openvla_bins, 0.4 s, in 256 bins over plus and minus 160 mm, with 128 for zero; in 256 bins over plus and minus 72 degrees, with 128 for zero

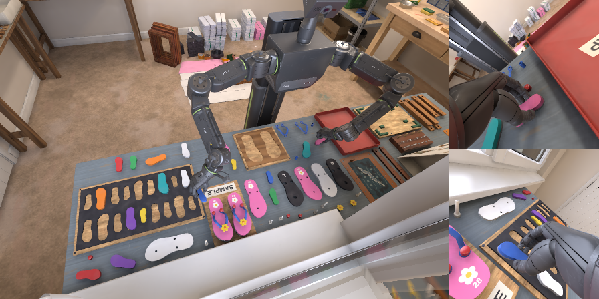R -104 184 902, -1 67 74, -91 30 -29, 17, tips 12 23 105, 20 53 105, 6 53 105, -8 34 52, -17 33 47. L 548 -54 1210, -5 58 81, 42 75 -51, 19, tips 13 -24 105, 20 -55 105, 5 -55 106, -8 -34 53, -18 -33 48. Base. Camera 1678, 5 -58 -81

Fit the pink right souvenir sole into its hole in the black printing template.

104 148 146 128 134 136 5 128 128 128 128 128 128 128 128 128 128 128 128 128 128 128 128 107 89 128 126 124 11 128 128 128 128 128 128 128 128 128 128 128 128 128 128 128 128 128 128
